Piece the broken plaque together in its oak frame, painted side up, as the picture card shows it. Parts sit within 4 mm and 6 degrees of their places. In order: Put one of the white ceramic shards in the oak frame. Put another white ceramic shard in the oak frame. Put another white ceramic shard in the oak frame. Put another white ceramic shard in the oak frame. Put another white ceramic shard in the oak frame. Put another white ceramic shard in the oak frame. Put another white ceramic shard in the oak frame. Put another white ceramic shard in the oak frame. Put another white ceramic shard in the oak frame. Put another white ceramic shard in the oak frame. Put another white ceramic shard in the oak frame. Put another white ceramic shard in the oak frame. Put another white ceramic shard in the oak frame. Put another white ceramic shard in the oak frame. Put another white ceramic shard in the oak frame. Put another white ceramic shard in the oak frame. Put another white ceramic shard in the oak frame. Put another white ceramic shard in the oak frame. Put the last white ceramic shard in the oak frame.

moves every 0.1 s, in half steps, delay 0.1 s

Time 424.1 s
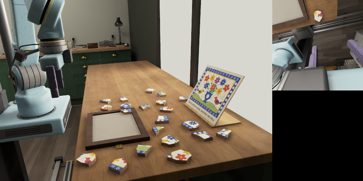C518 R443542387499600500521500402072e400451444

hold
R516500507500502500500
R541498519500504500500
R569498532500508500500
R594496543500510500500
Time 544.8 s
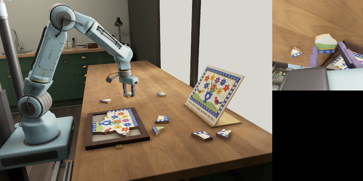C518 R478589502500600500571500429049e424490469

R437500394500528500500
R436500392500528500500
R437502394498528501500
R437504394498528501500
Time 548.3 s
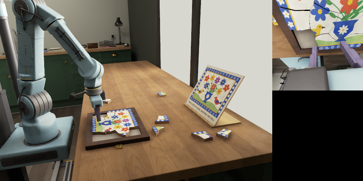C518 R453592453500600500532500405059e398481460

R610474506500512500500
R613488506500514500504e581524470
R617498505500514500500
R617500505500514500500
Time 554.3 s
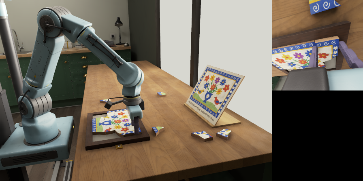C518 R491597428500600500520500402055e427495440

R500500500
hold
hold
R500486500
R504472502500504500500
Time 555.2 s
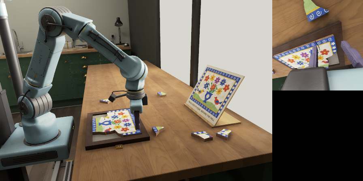C518 R498590429500600500487499401060e431496444

R557496503502584499500
R558500502502584499500
R558504502500584500500
R557506503500582500500
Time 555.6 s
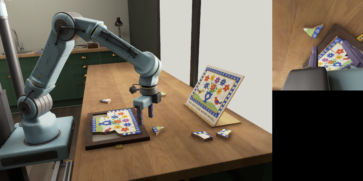C518 R509589429500600500437500423060e438500447

R548506502500572500500
R541506500500562500500
R528506500500542500500
R514504501500522500500
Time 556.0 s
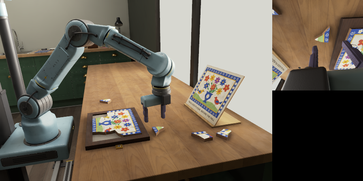C518 R520590429499600499406499467060e447507451

R506502501500510500500
R503500500
hold
hold
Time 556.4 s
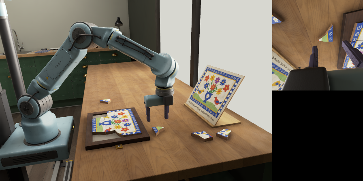C518 R522591430499600499403499478060e449509452

R500520500
R502538499500500500493
R502546499
R502540499
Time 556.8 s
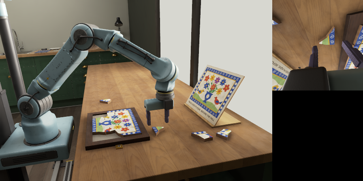C518 R522596429499600499403499477058e450510452

R500526500
R500514500500500500491
hold
R500502500
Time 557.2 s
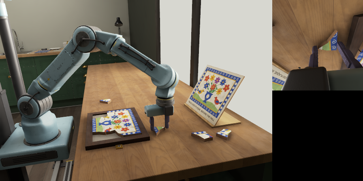C518 R522601429499600499403499477047e452512452

R500502500500500500494
hold
hold
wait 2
R500484500
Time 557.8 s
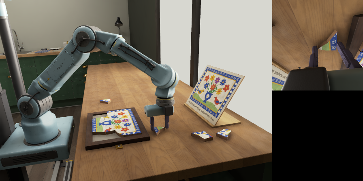C518 R522601429499600499403499477047e452512452

R494466499
R461448493e457458494
R425442486
R397456481
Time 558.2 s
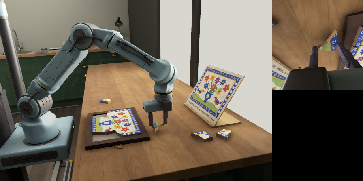C518 R519595429499600499403499477047e448508451

R388482482
R381496480
R381500480501502502500
R383504479
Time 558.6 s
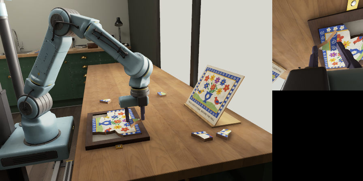C518 R495589425500600499403500477047e430495451

R386506479
R401512482
R419518486
R450518492
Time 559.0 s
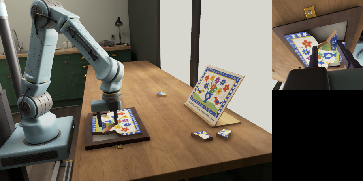C518 R471590421500600500402500478047e416487452

R472512494
R489506499
R497502500
hold
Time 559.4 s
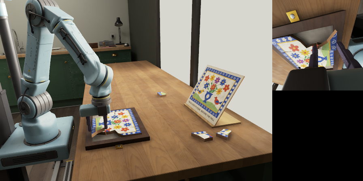C518 R464593420499600500402499478047e413486451

hold
R502504499
R502508499
R502516499
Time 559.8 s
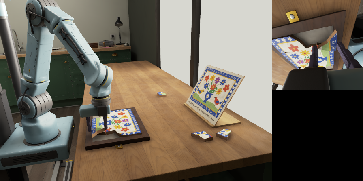C518 R464594419499600500402499478047e413486451

R500520500
R501516502
R501508502
R500502503
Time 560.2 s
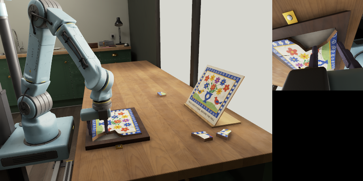C518 R464597420499600500402499478047e416487450

R498500504500502500510
R497500503500502500506
hold
hold
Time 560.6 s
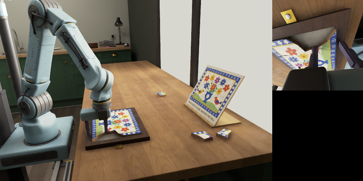C518 R464597420499600500402499479053e415487450

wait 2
R500482500
R500464500
R498452501
R500452500
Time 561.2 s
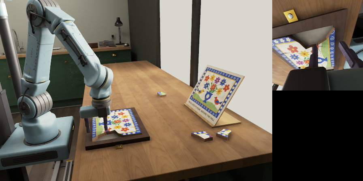C518 R463593420499600500402499479053e413486451

R500468500
hold
hold
R500500500
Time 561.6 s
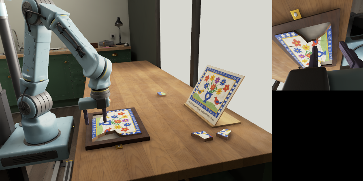C518 R464587420499600500402499479053e409484453

hold
B500493500
B500482500
B500469500
B500457500
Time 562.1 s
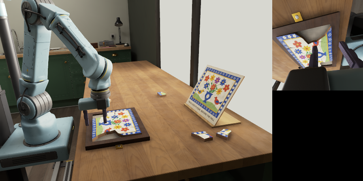C518 R464587417499600500402499479053e409484450

B500448500
B500442500
B500439500
B500440500
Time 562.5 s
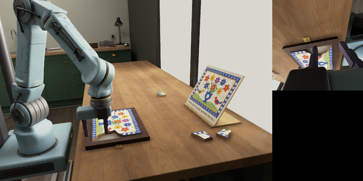C518 R469587396499600500402499479053e414484429

B500443500
B500448500
B500456500
B500468500
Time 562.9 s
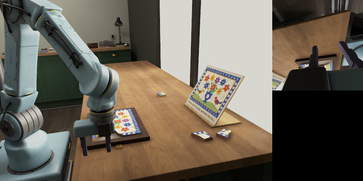C518 R474587371499600500402499479053e419484405

B500481500
hold
hold
hold
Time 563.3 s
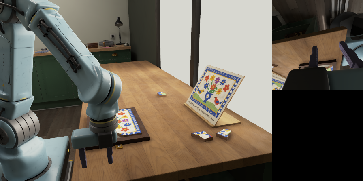C518 R476587362499600500402499479053e421484395

hold
hold
R520502515500488500503
R544502532500472500506
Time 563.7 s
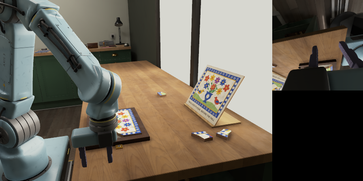C518 R476587363499600500402499479053e421484396

R570504552500458500500
R583504561500448500503
R595506570500442500500
R599506572500440500500
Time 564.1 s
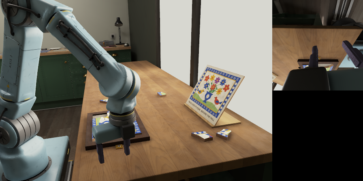C518 R489587372499600500412499452062e428487397

R596504571502440499500
R596504571502440499500
R595502570502440499500
R599502572499440498500
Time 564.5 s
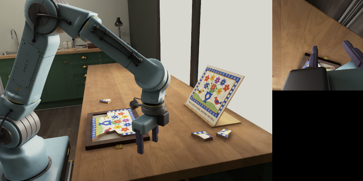C518 R510588387499600500442499418062e442494398

R597500573499440498500
R596500571502440499500
R597502569502440499500
R594504568500442500500
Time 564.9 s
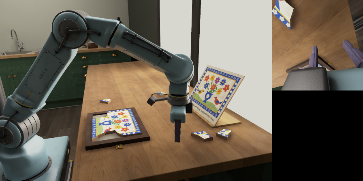C518 R531589403499600500484500401062e457504401

R582506560500450500500
R567508548502460499500
R546510532500472497500
R524508517499484498500
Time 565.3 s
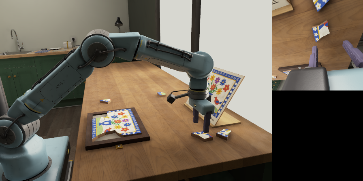C518 R551590417499600500525500403062e473521407

R509504508
R504502502
hold
hold
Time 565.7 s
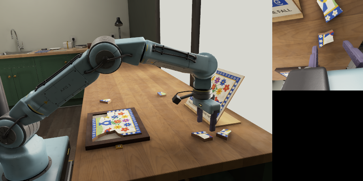C518 R553591419499600499530500405062e474522408

R500518500
R497538500500500500492
R497546500
R500540500
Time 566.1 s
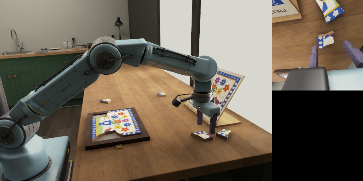C518 R553596418499600499530500405058e475524407

R501526502
R500514500500500500491
R500504500
R500502500
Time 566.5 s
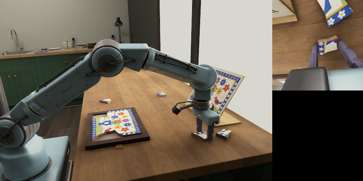C518 R553601418499600499530500405048e476525407

R500502500500500500494
hold
hold
hold
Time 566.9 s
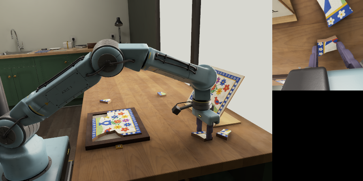C518 R553601418499600499530499405047e476525407

hold
R500484500
R494466499503506500500
R466448496502538499500e465450495
R435444493500572500500e440422499
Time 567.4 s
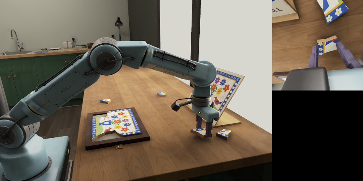C518 R551597418499600500525500403047e474523407

R418454494500590500500e429418508
R418480494500592500500e434432514
R417494493501592502500
R417496493501592502500
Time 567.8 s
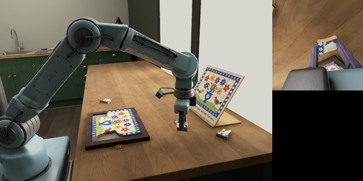C518 R534589417500600500460500408047e461507408

R420500493500592503500
R417500493498594501500
R417500490498594501500
R416500491501594502500
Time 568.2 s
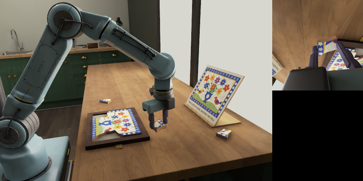C518 R517589415500600500411500455047e447497413

R416500491501594502500
R418500491500592500500
R418502491498594501500
R416502491500596503500
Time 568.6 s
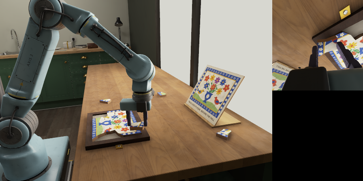C518 R498589413501600500403501524047e434489416

R417504493501592502500
R420508493501590502500
R428514494501582502500
R441516494500566500500
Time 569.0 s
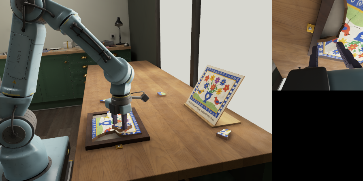C518 R481590412500600500440500580047e421484417

R461514496500544500500
R477510498501526502500
R492504499
R497500500500502500500
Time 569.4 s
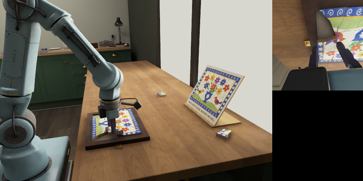C518 R473593411499600500465499594047e417483416

hold
hold
R502504499
R502508499
R502512499
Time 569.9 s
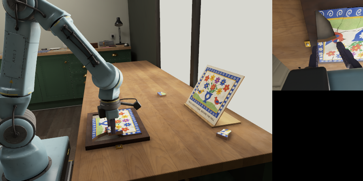C518 R473593411499600500465500594047e417483417

R500514500
hold
R500504503
R501500504
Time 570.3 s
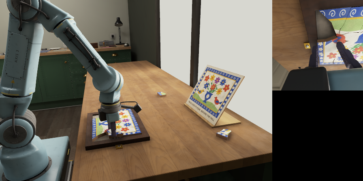C518 R473596411499600500465500594047e419483417

R501500504
R500504503
R498508501
R500508500
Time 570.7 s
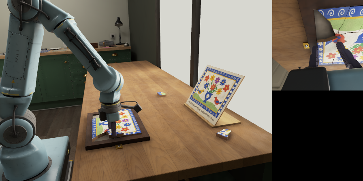C518 R473596412500600500465500594047e419484418

R502504499500502500510
R502500499500502500506
R502500499500500500500
hold
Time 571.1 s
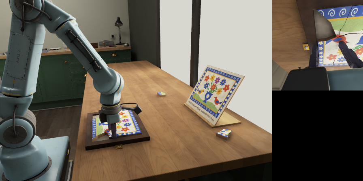C518 R473597411499600500466500594053e420484418

R500500500
hold
hold
hold
